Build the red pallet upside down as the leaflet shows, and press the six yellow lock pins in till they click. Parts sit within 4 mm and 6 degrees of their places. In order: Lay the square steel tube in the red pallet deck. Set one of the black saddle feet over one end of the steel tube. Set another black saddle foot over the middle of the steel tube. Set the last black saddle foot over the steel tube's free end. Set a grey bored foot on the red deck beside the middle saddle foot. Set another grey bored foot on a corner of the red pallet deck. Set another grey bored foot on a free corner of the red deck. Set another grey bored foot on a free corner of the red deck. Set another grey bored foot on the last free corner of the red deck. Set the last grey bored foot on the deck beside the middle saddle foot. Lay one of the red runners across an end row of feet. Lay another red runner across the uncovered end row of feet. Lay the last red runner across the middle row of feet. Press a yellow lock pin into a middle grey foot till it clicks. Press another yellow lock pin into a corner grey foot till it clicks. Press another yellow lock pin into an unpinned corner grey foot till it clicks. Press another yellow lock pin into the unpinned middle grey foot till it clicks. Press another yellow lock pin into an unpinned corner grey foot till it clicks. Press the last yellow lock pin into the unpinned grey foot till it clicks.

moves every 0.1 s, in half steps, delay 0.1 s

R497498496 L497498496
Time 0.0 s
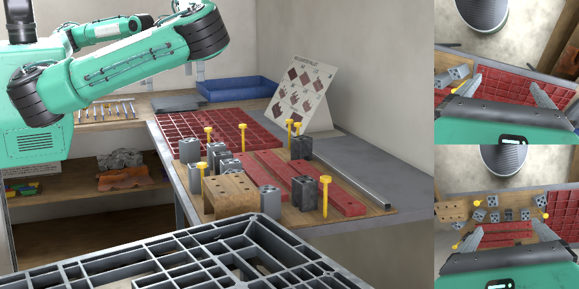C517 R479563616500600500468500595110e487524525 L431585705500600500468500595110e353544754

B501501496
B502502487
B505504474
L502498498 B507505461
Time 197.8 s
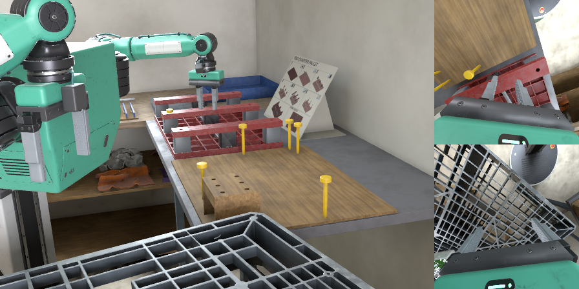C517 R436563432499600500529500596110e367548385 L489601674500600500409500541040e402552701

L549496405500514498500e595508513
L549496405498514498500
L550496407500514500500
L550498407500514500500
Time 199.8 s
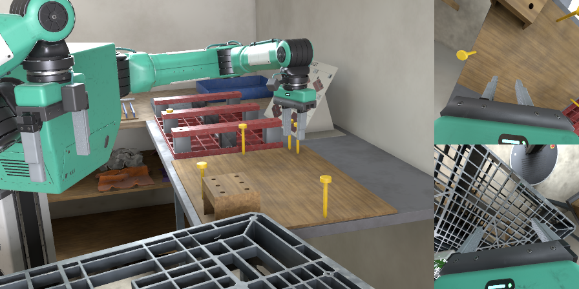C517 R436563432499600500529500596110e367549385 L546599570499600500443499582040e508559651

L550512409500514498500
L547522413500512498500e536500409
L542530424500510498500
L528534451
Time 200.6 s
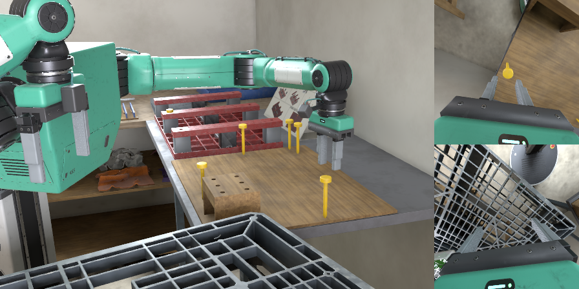C517 R436563431499600500529500596110e367548385 L560609544500600501453499588040e517562627

L499504504
L498502502
hold
hold
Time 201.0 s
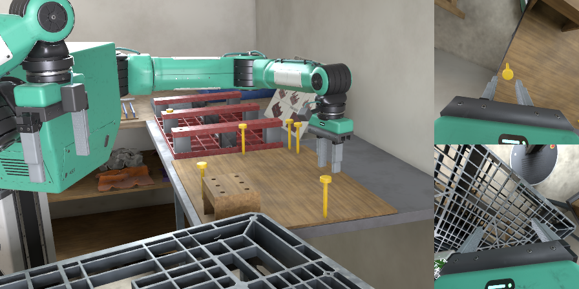C517 R436563431499600500529500596110e367548385 L560610544500600500453500588040e517563628

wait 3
L499500504
hold
L499498504
hold
hold
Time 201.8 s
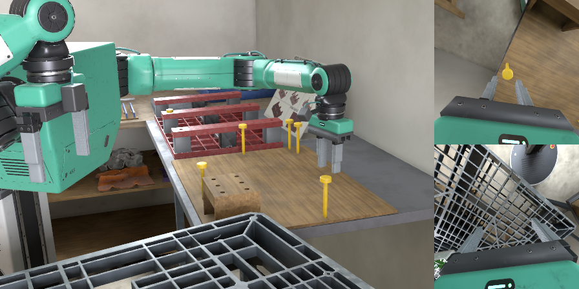C517 R436563431499600500529500596110e367548385 L560610544500600500453500588040e517563628

L491512497
L485524494
L489528496
L496524501
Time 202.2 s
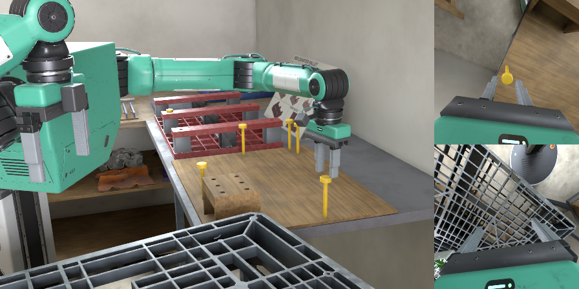C517 R436563431499600500529500596110e367548385 L558615543500600500453500588040e517565628

L498514502
hold
L498500502
L498500502498500500460
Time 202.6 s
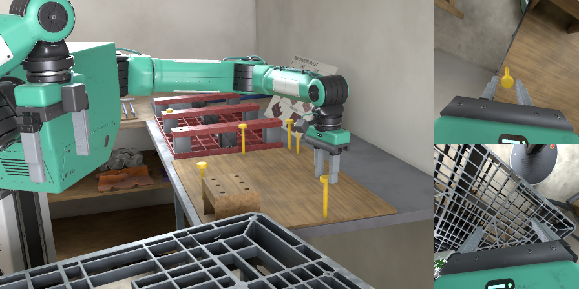C517 R436563431499600500529500596110e367548385 L558617543500600500453500588040e517566628

L498498502
hold
hold
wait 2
L499476504
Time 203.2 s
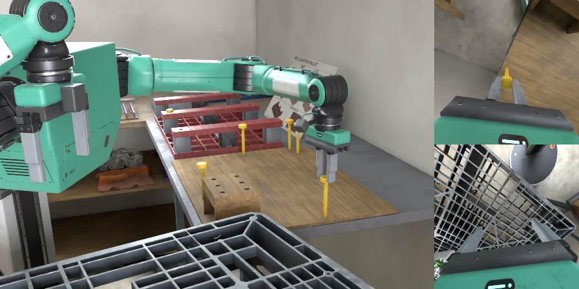C517 R436563431499600500529500596110e367548385 L558617543500600500453500588025e517566628

L498454512
L494442537
L491444566e488470549
L490450589
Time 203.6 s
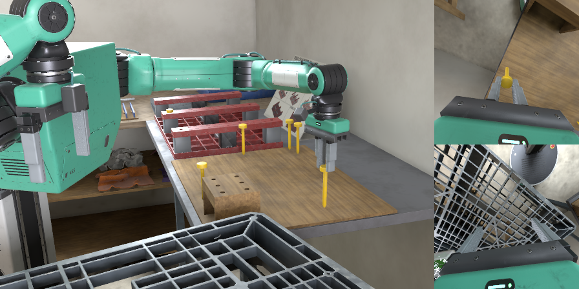C517 R436563431499600500529500596110e367548385 L558607549500600500453501588024e515561635

L488458601
L489466603
L489472603
L487476606
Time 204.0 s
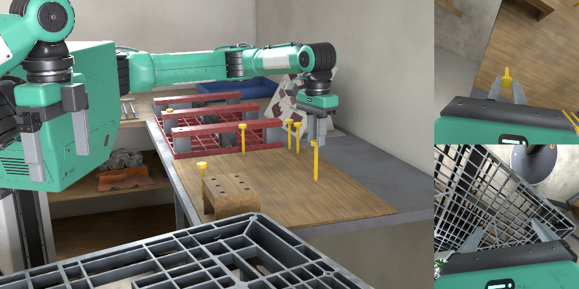C517 R436563432499600500529500596110e367548385 L556599570500600499453501588024e507558653

L487476607e453486575
L487478607
L487478606
L487480607
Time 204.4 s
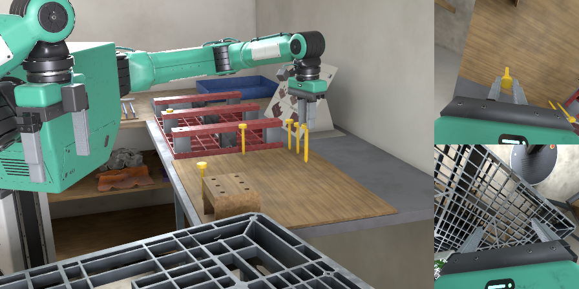C517 R436563432499600500529500596110e367549385 L553594593500600499453501588024e496556669

L487482607
L487482607
L487480606
L487482606
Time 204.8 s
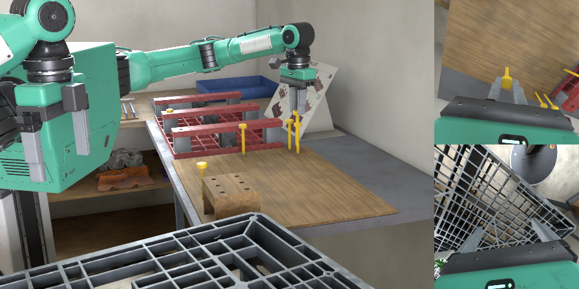C517 R436563432499600500529500596110e367548385 L551590617500600499453501588024e483556681

L487482606
L487480606
L487480606
L487482606
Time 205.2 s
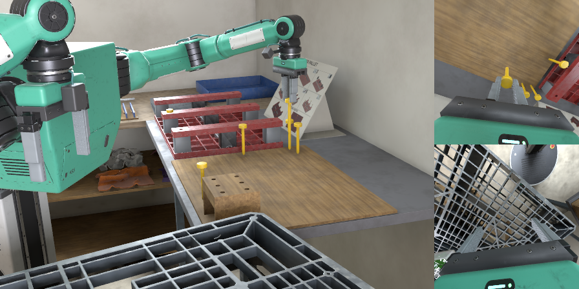C517 R436563432499600500529500596110e367548385 L549586640500600499453501588024e470556690

L487482606
L487484606
L487484606
L487486606
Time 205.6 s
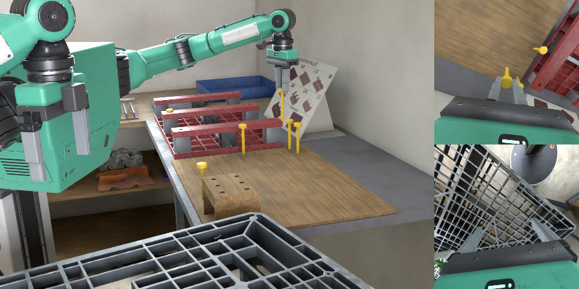C517 R436563432499600500529500596110e367548385 L546583664500600499453500588024e461555695

L487488606500500500500
L487494607
L487500606
L487510595
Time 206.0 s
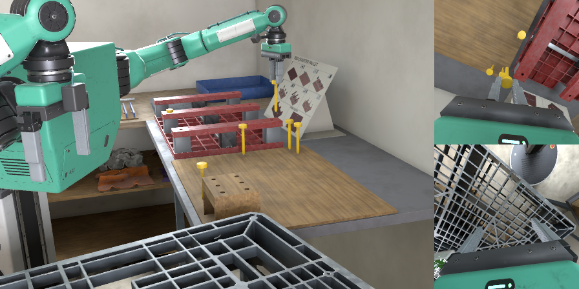C517 R436563432499600500529500596110e367548385 L544582687500600499453501588024e455555697

L489522581
L492532552
L495534521
L497526505
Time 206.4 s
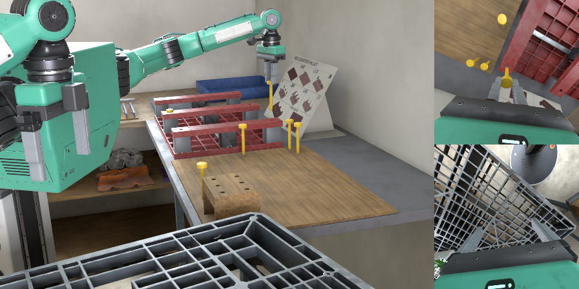C517 R436563432499600500529500596110e367548385 L542588703500600499453501588024e451555698

L498514498
L498506498
L498504498
hold
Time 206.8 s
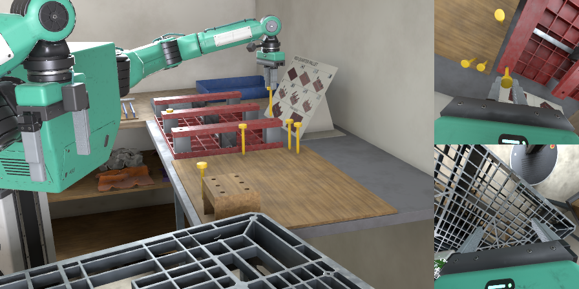C517 R436563432499600500529500596110e367548385 L542591703500600499453500588024e451555698

hold
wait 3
L497496496
hold
L497496496
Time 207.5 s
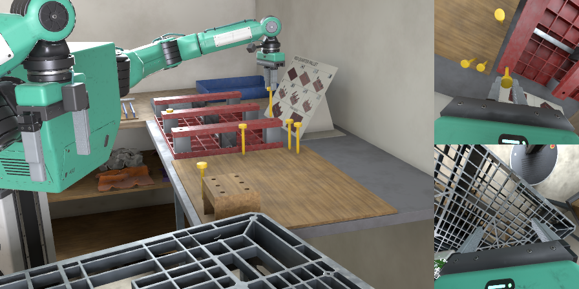C517 R436563432499600500529500596110e367548385 L542591702500600499453500588024e451555698

hold
hold
L500506500
L502514502498500500500
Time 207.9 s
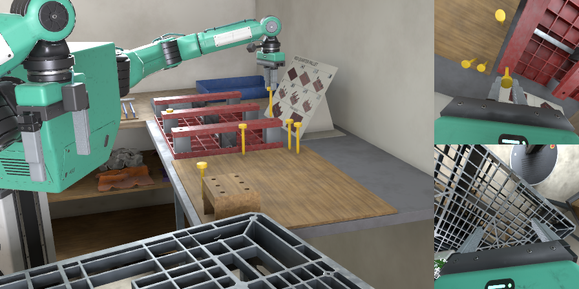C517 R436563432499600500529500596110e367548385 L543592702500600499453500588024e451555698

L500516502
L500514500
L498512498
L496512499
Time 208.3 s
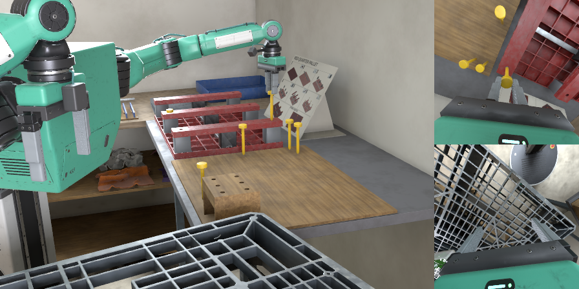C517 R436563432499600500529500596110e367548385 L543596702499600498453501588024e451555698

L496514499
L498516498
L498514500
L498512500
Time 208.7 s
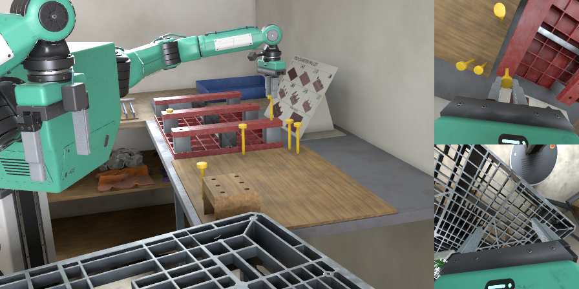C517 R436563432499600500529500596110e367548385 L543600702499600498453501588024e450555699

hold
L496500499
hold
hold
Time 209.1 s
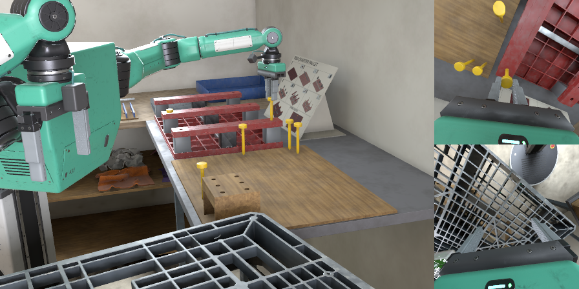C517 R436563432499600500529500596110e367548385 L543601702499600498453501588024e450555699

L498520498
L496544499
L496550499
L496546499
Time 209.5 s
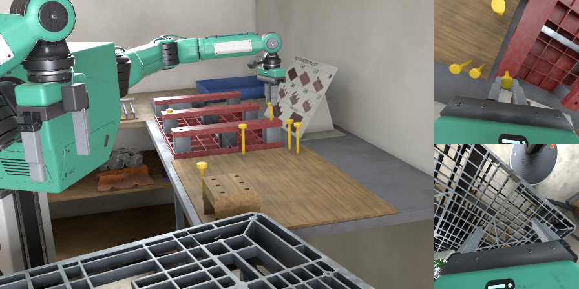C517 R436563432500600500529500596110e367548385 L543607702500600498453501588024e449555699

L498550500
L500560502
L503558504
L500554502
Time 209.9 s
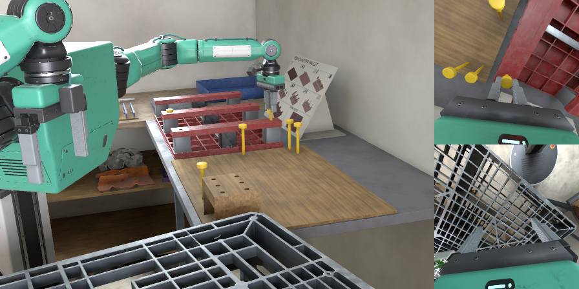C517 R435563431500600500529500596110e367548385 L542613702500600499453501588024e449555699

L500550502
L498548502
L498544502
L498540502
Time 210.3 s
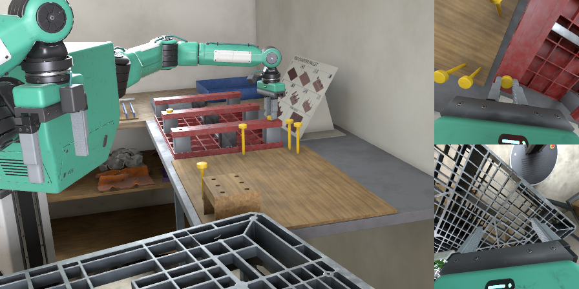C517 R435563431500600500529500596110e367548385 L542619702500600499453501588024e450555699

hold
hold
hold
L500516500
L500502500
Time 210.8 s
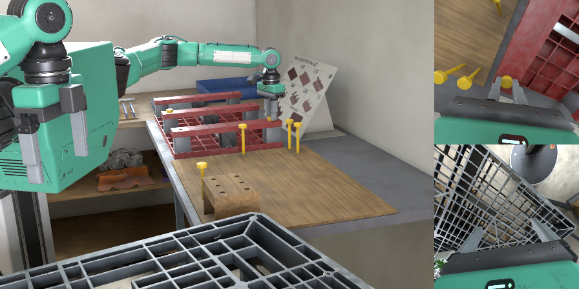C517 R435563431500600500529500596110e367548385 L542619702500600499453501588024e450555699

L500496500
L498494500
hold
hold
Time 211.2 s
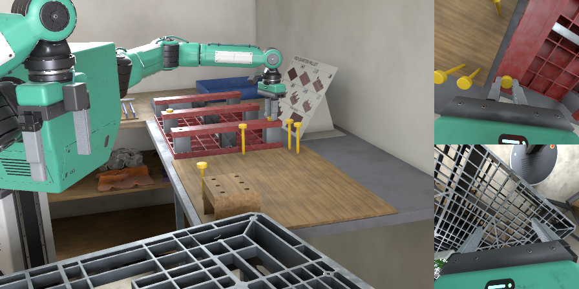C517 R436563432499600500529500596110e367548385 L543619702499600498453501588024e450555699

L498496500
L498498500500500498515
hold
L498498498
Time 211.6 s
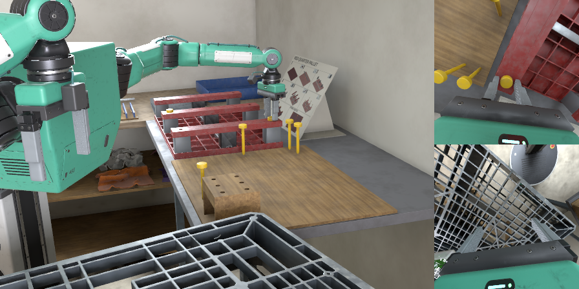C517 R436563432499600500529500596110e367548385 L542619702500600498453502588039e449555699

hold
L498494498
L498478498
L499460496
L507446483
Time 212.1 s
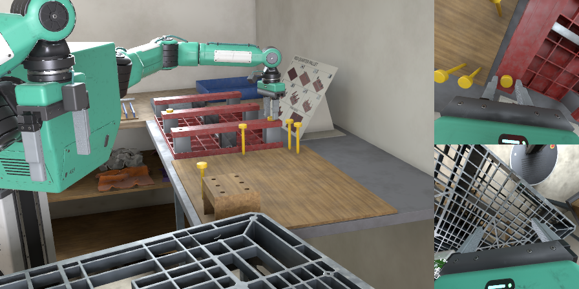C517 R436563432499600500529500596110e367548385 L543616702500600498453502588039e449555699

L519438467
L532448446
L541462428502500502503
L546478422
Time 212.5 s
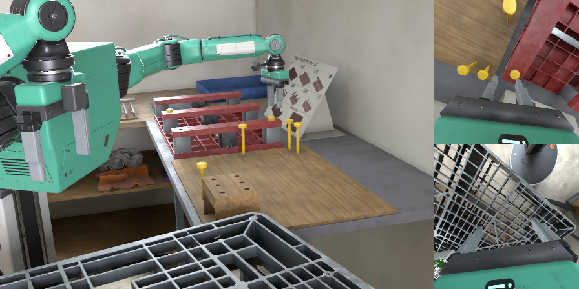C517 R436563432499600500529500596110e367548385 L548605693500600498453502588039e456556696

L548490419502500500500
L544502424
L538512433e549506478
L525520455e532504483
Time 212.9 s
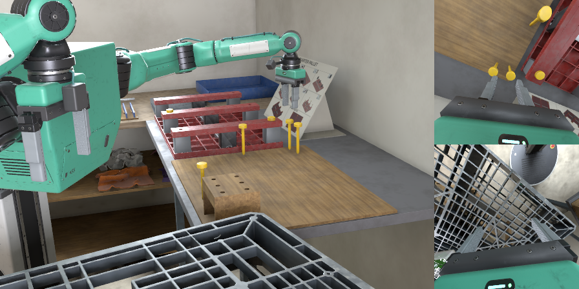C517 R436563432499600500529500596110e367548385 L559604676499600500453500588042e468559691

L511524478e517504491
L501522492
L498514498
L498508500
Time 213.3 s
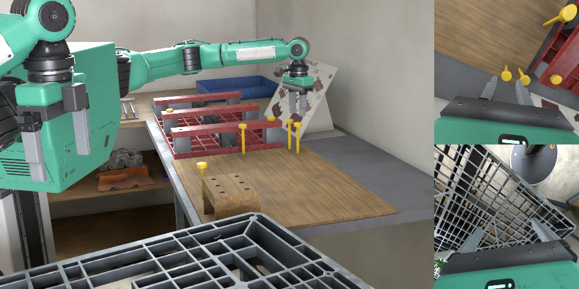C517 R436563432499600500529500596110e367548385 L561609672500600500453500588042e469559690

L498504500
hold
L498500498
hold
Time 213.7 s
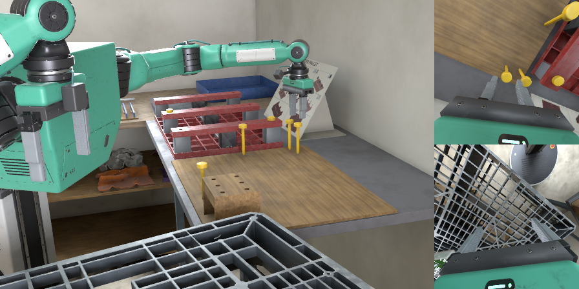C517 R436563432499600500529500596110e367548385 L561610672500600499453500588042e469560690

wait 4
L498498500
hold
hold
L498514500502500500500
L500530500
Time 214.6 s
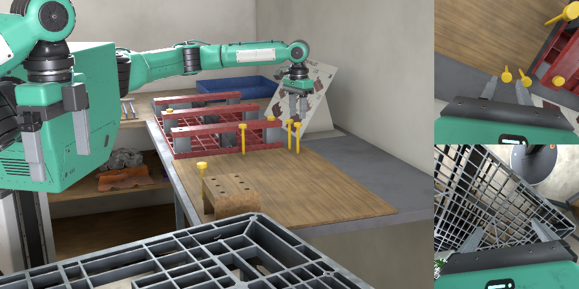C517 R436563432499600500529500596110e367548385 L561611672500600500453500588042e469560690

L500532498
L500524498500500498500
L498512500
L496502501
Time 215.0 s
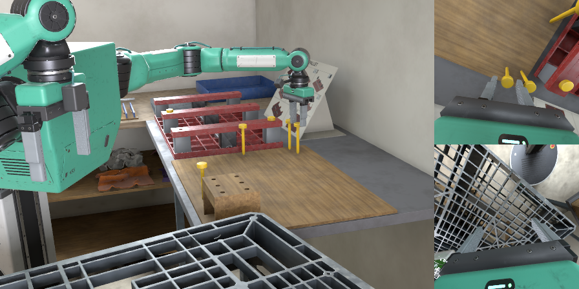C517 R436563432499600500529500596110e367548385 L562617672500600500453500588042e469561690

hold
L498498498500500500460
L500498500500500500460
L498498500500500500470
